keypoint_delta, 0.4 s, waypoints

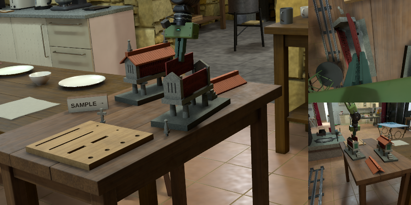R 56 374 1749, -16 96 -24, -84 0 55, 4. Base. Camera 548, -2 28 96, 100 8 0

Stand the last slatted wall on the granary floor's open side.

R499529499498501504506501500 B500500500
